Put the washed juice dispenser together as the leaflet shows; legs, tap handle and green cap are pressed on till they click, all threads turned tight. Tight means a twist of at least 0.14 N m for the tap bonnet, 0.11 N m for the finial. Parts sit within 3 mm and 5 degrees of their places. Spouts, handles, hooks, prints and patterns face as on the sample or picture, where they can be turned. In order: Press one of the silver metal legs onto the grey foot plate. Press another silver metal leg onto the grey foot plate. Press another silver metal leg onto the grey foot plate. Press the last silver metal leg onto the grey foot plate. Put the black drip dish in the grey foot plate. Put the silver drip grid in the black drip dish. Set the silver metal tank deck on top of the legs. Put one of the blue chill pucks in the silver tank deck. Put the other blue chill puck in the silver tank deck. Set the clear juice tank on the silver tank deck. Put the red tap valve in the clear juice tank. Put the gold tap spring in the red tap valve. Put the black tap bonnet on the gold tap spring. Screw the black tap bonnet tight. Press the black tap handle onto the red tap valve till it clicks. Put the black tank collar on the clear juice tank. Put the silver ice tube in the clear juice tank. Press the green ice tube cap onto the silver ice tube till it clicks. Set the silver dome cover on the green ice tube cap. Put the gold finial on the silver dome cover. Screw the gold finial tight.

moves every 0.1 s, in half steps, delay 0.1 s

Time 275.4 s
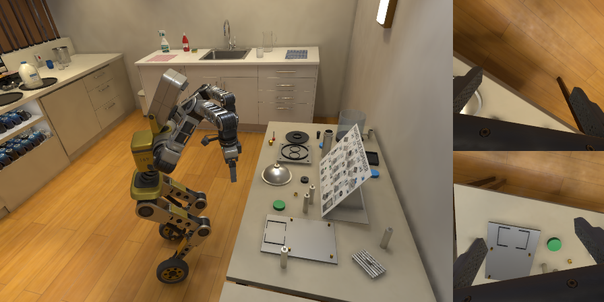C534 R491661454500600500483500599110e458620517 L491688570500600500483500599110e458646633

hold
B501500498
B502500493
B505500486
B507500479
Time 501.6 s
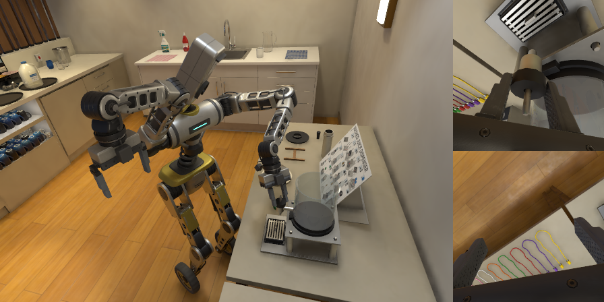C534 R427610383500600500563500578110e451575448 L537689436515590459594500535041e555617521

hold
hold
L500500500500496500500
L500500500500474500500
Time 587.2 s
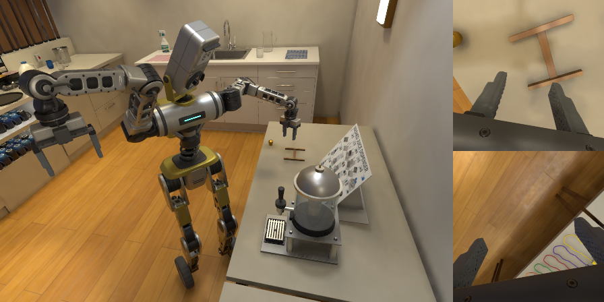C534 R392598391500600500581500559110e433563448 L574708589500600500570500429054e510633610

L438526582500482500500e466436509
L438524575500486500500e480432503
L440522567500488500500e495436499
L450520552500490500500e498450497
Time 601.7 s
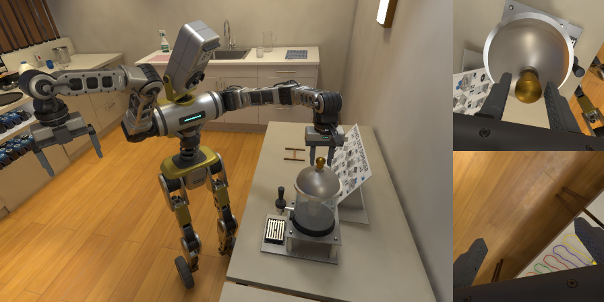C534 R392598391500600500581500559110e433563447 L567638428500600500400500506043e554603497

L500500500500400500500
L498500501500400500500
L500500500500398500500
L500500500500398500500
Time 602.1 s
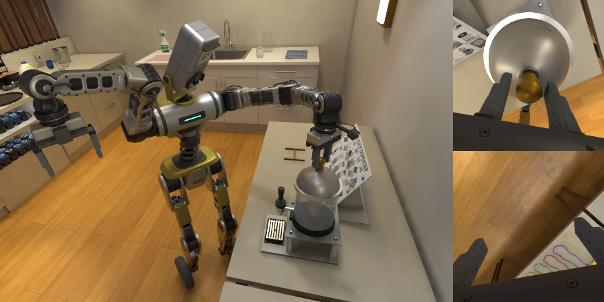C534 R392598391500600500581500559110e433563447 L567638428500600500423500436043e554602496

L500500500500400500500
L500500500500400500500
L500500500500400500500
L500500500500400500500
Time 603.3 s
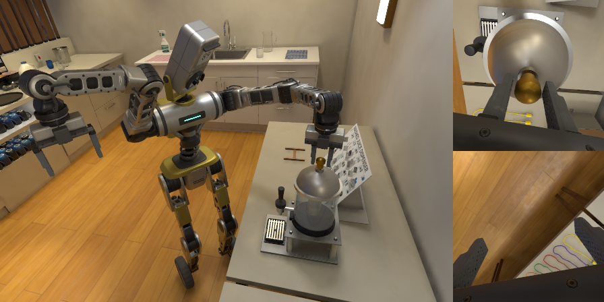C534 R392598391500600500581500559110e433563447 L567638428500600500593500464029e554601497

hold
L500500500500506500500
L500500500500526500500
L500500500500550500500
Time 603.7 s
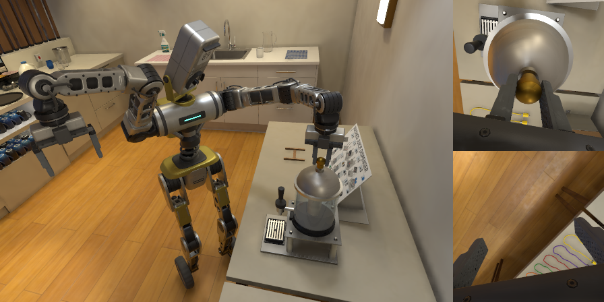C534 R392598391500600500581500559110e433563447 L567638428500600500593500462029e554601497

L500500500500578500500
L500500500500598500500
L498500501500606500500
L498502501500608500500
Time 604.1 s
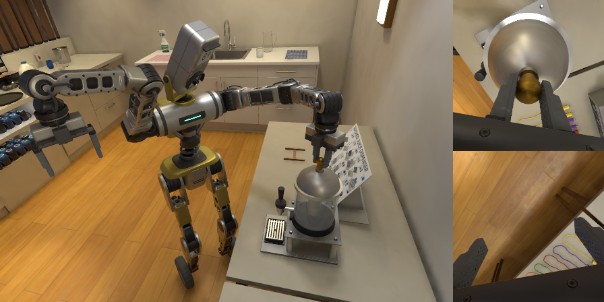C534 R392598391500600500581500559110e433563447 L567638428500600500553500415029e554601497

L500502500500608500500
L500502500502608499500
L500502500500608500500
L500500500500608500500
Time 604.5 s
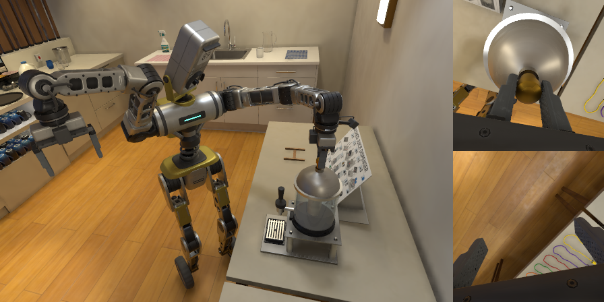C534 R392598391500600500581500559110e433563447 L567638428500600500474500403029e554602497

L499500503502608499500
L499502503500606500500
L501502502500606500500
L501502502502608499500
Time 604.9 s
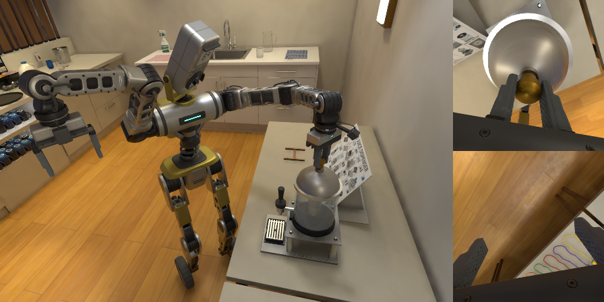C534 R392598391500600500581500559110e433563447 L567638428500600499412500452029e554602497

L501502502502608499500
L501502502502608499500
L501502502502608499500
L501502502502608499500
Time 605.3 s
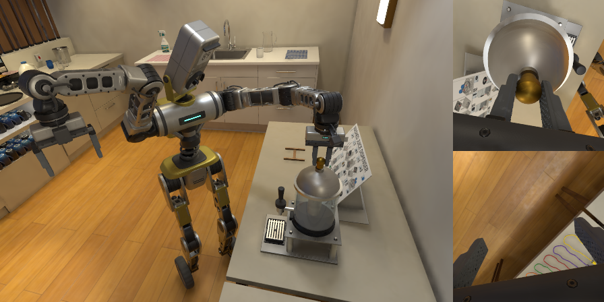C534 R392598391500600500581500559110e433563447 L567638428500600500405500531029e554603496

L501502502500608500500
L501502502500606500500
L501502502500606500500
L501500502500608500500
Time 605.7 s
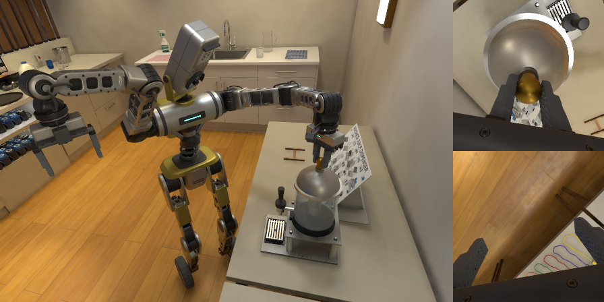C534 R392598391500600500581500559110e433563447 L567638428500600500457500590029e554603496

L501502502500608500500
L503502501500608500500
L502502499500608500500
L502502499500604500500
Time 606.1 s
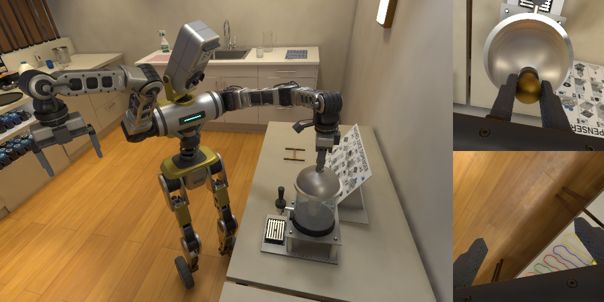C534 R392598391500600500581500559110e433563447 L567638428500600500537500593029e554604496

L500502500500588500500
L500500500500566500500
L500500500500536500500
hold
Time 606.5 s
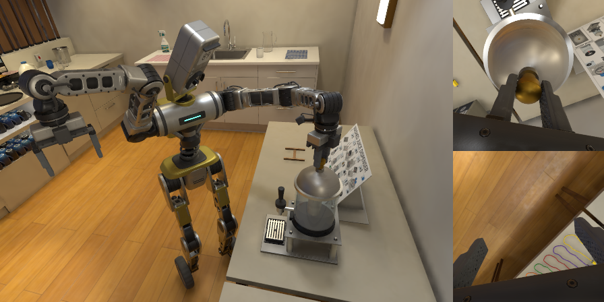C534 R392598391500600500581500559110e433563447 L567638428500600500582500557029e554604496

hold
L500500500500500500514
hold
hold
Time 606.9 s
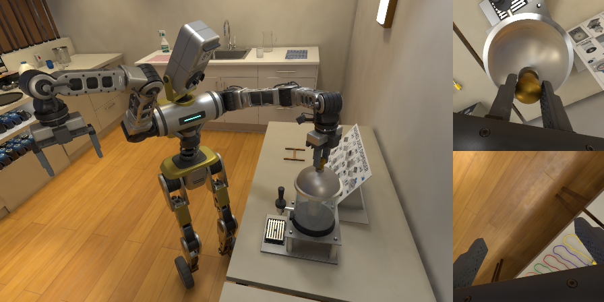C534 R392598391500600500581500559110e433563447 L567638428500600500583500555042e554604496

hold
L500500500500496500500
L500500500500474500500
L500500500500450500500
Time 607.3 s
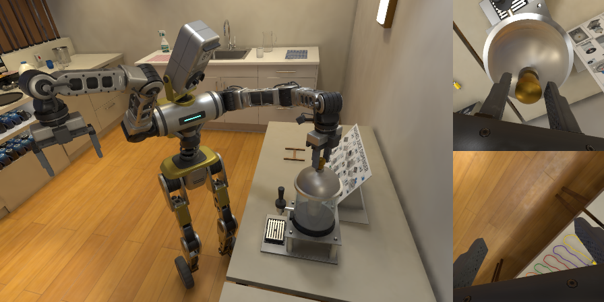C534 R392598391500600500581500559110e433563447 L567638428500600500581500559043e554604496

L500500500500424500500
L500500500500402500500
L500500500500394500500
L499500498500392500500
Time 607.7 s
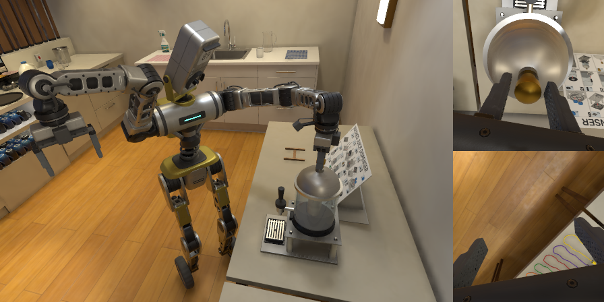C534 R392598391500600500581500559110e433563447 L567638428500600500532500595043e554604496

L499500498500392500500e498492501
L500500500500392500500
L501500502499392498500
L500500500500394500500
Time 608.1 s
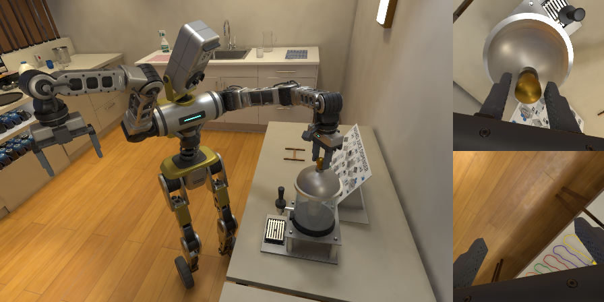C534 R392598391500600500581500559110e433563447 L567638428500600500452500588043e554603496

L502500499500394500500
L500500500500392500500
L500500500500392500500
L500500500500392500500
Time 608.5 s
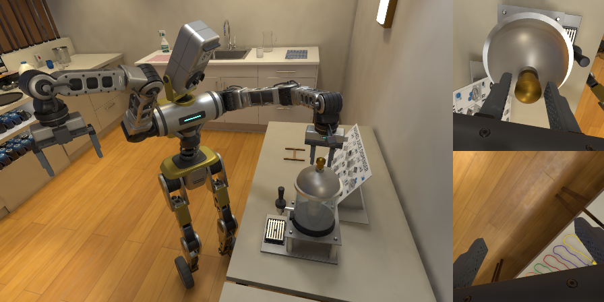C534 R392598391500600500581500559110e433563447 L567638428500600500403500526043e554603496

L500500500500392500500
L500500500500392500500
L500500500500392500500
L500500500500394500500
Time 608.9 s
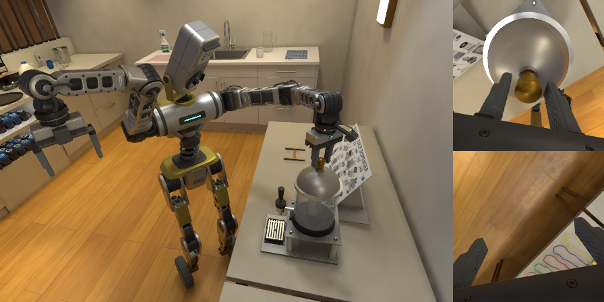C534 R392598391500600500581500559110e433563447 L567638428500600500415500447043e554603496

L500500500502394499500
L500500500502392499500
L500500500500392500500
L500500500499392498500
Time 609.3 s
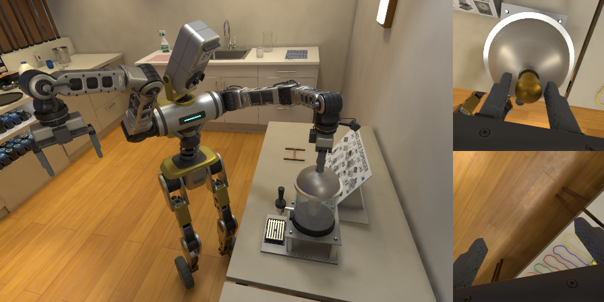C534 R392598391500600500581500559110e433563447 L567638428500600501480500402043e554602496

L500500500500392500500
L500500500500392500500
L500500500500394500500
L500500500500396500500e498490501
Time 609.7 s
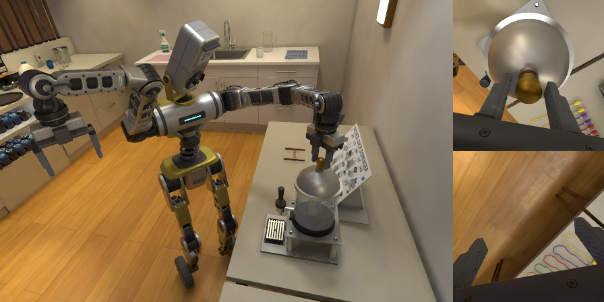C534 R392598391500600500581500559110e433563447 L567638428500600500558500418043e554602496

L500500500500412500500
L500500500500436500460
L500500500500464500460
L500500500500488500462
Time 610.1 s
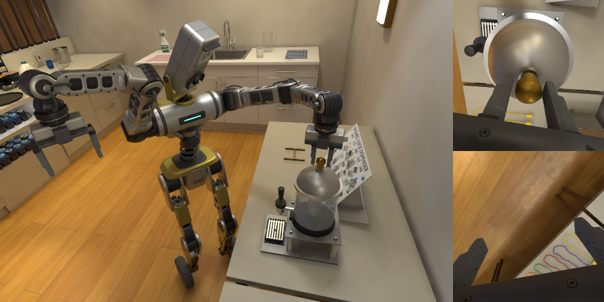C534 R392598391500600500581500559110e433563447 L567638428500600500593500463029e554601497

hold
L500500500500504500500
L500500500500526500500
L500500500500552500500
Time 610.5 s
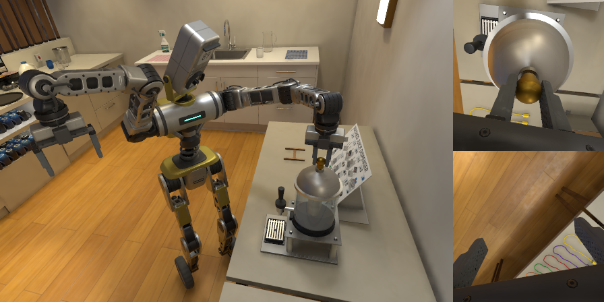C534 R392598391500600500581500559110e433563447 L567638428500600500593500462029e554601497

L500500500500578500500
L500500500500598500500
L500500500500606500500
L500500500500606500500
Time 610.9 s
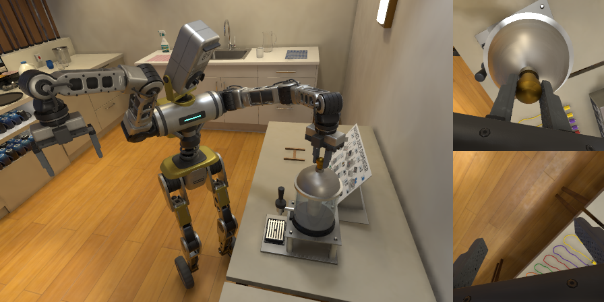C534 R392598391500600500581500559110e433563447 L567638428500600500553500415029e554601497

L500500500500606500500
L500500500500608500500
L500500500500608500500
L500500500500608500500
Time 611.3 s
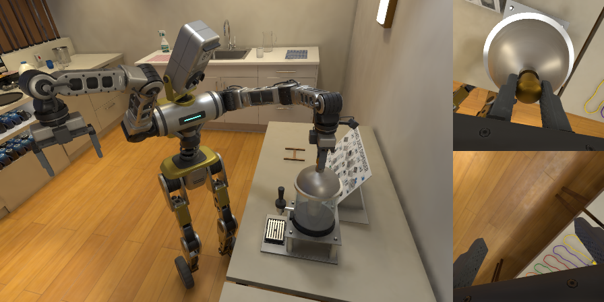C534 R392598391500600500581500559110e433563447 L567638428500600500475500403029e554602497

L500500500500608500500
L500500500500608500500
L500500500500608500500
L500500500500608500500
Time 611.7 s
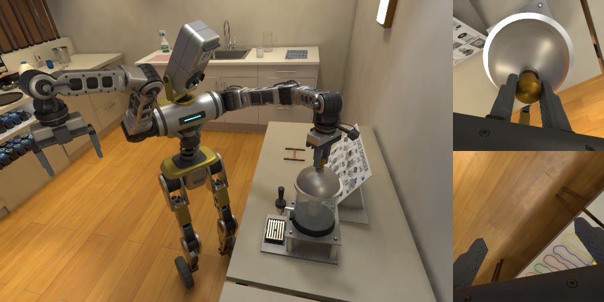C534 R392598391500600500581500559110e433563447 L567638428500600500412500452029e554603497

L500500500500608500500
L500500500500608500500
L500500500500608500500
L500500500500608500500
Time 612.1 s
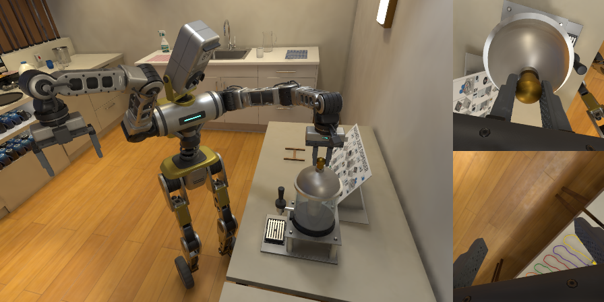C534 R392598391500600500581500559110e433563447 L567639428500600500405500531029e554603497

L500500500500606500500
L500500500502606499500
L500500500502608499500
L500500500500608500500
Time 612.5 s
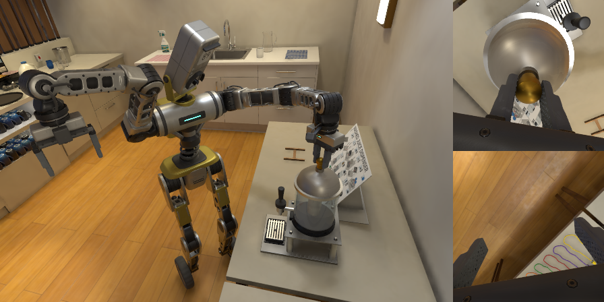C534 R392598391500600500581500559110e433563447 L567639428500600500457500590029e554603496

L498500501500608500500
L498500501500608500500
L500500500500608500500
L500500500500604500500
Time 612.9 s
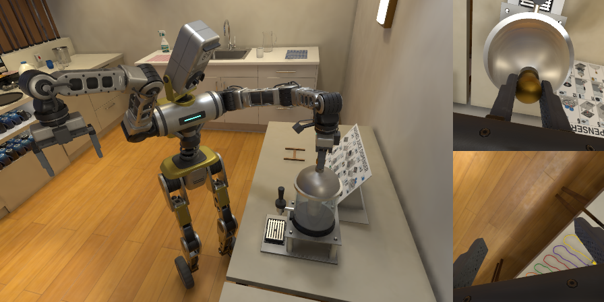C534 R392598391500600500581500559110e433563447 L567639428500600500537500593029e554604496

L500500500500588500500
L500500500500566500500
L500500500500536500500
hold
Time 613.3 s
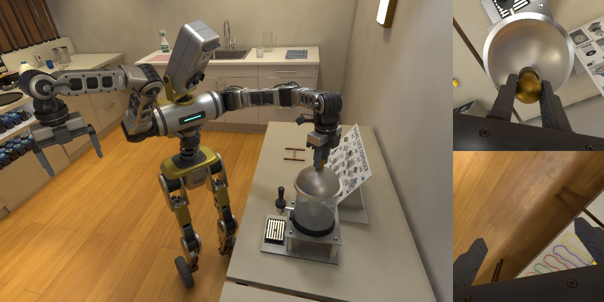C534 R392598391500600500581500559110e433563447 L567639428500600500582500557029e554604496

hold
L500500500500500500514
hold
hold
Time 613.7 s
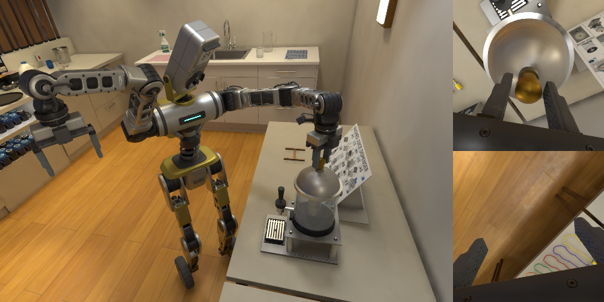C534 R392598391500600500581500559110e433563447 L567639428500600500583500555043e554604496

hold
L500500500500496500500
L500500500500474500500
L500500500500450500500
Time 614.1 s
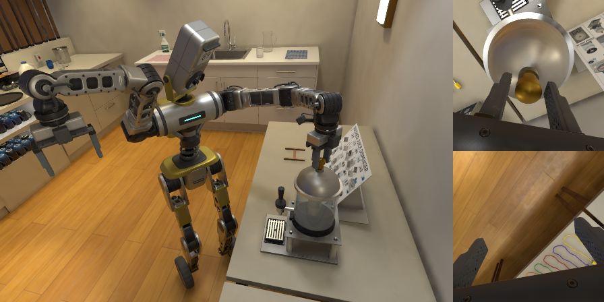C534 R392598391500600500581500559110e433563447 L567639428500600500581500558043e554604496

L500500500500424500500
L500500500500402500500
L500500500500394500500
L500500500500392500500
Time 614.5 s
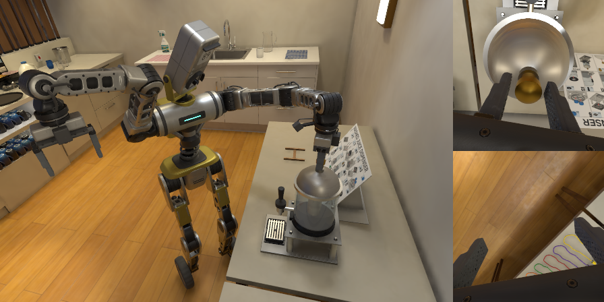C534 R392598391500600500581500559110e433563447 L567639428500600500532500595043e554604496

L500500500500392500500e499494503
L500500500500392500500
L500498500500392500500
L500500500500394500500
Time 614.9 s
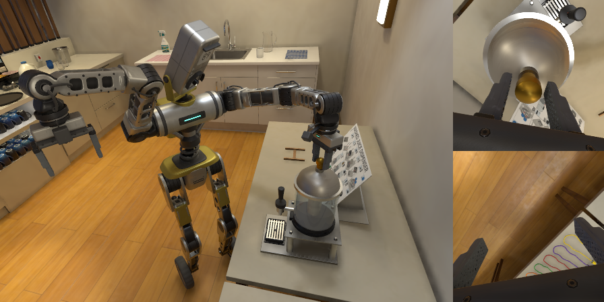C534 R392598391500600500581500559110e433563447 L567639428500600500453500588043e554603496

L500500500500394500500
L500500500500392500500
L500500500500392500500
L500500500500392500500
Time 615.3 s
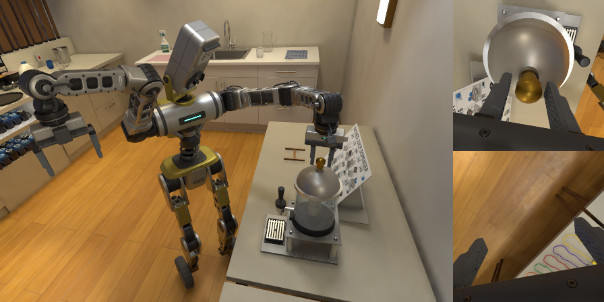C534 R392598391500600500581500559110e433563447 L567639428500600500403500526043e554603496

L500500500500392500500
L500500500500392500500
L500500500500392500500
L500500500499392498500
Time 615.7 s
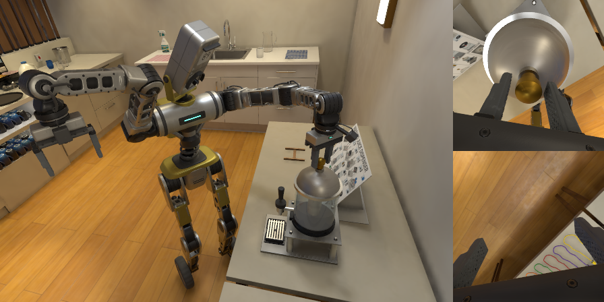C534 R392598391500600500581500559110e433563447 L567639428500600500415500447043e554603496

L500500500500394500500
L500500500500394500500
L500500500502392499500e497492502
L500500500500392500500
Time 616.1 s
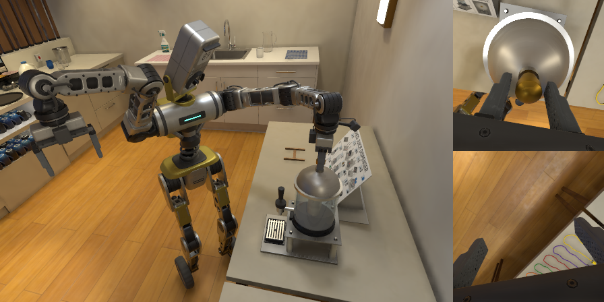C534 R392598391500600500581500559110e433563447 L567639428500600500479500402043e554603497

L500500500500392500500
L501500502500392500500
L500500500500392500500
L500500500500396500500
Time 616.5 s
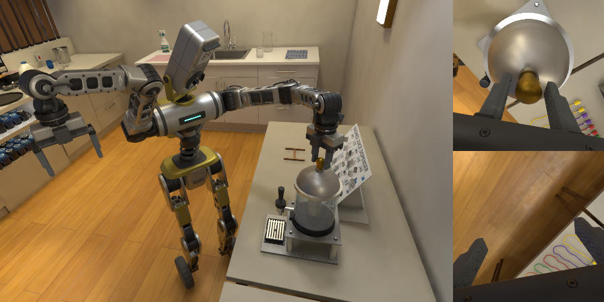C534 R392598391500600500581500559110e433563447 L567639428500600500558500418043e554602497

L500500500500414500500
L500500500500436500460
L500500500500464500460
L500500500500488500460
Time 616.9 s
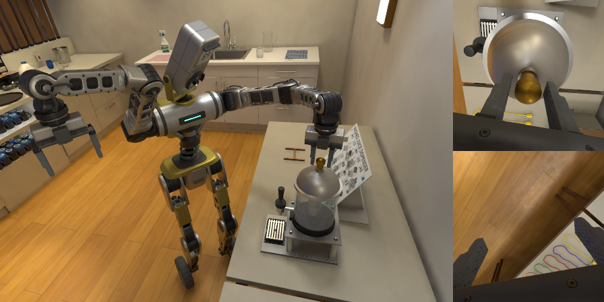C534 R392598391500600500581500559110e433563447 L567639428500600500593500463029e554601497

hold
L500500500500504500500
L500500500500526500500
L500500500500552500500
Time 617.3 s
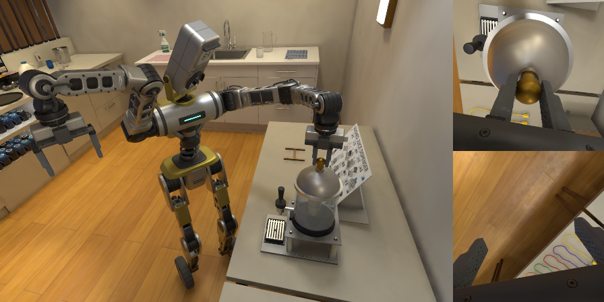C534 R392598391500600500581500559110e433563447 L567639428500600500593500462029e554601497

L500500500500578500500
L500500500500596500500
L498500501500606500500
L498500501500608500500
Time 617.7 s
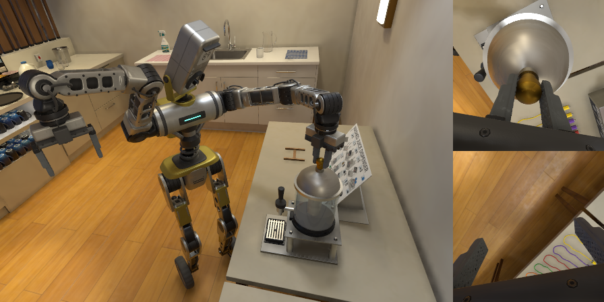C534 R392598391500600500581500559110e433563447 L567639428500600500553500415029e554602497

L500500500501608502500
L500500500501608502500
L498500501500608500500
L498500501500608500500
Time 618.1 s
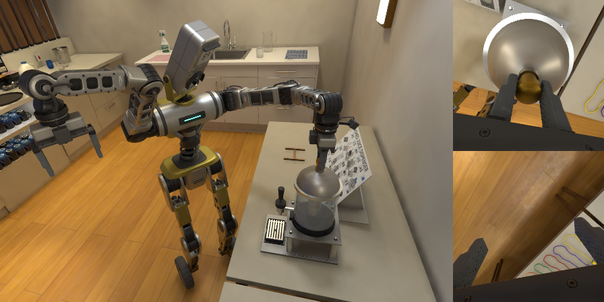C534 R392598391500600500581500559110e433563447 L567639428500600500474500403029e554602497

L498500501502608499500
L498500501502606499500
L501500502500606500500
L501500502500608500500
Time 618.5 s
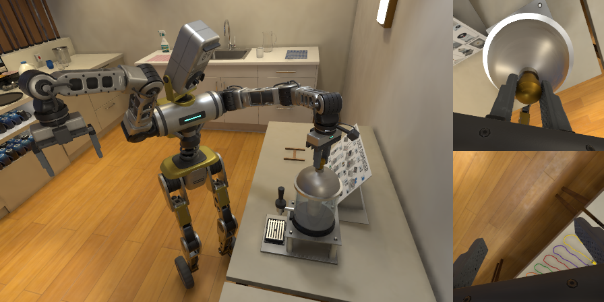C534 R392598391500600500581500559110e433563447 L567639428500600500412500452029e554603496

L501500502502608499500
L500500500502608499500
L501500502500608500500
L501500502500608500500
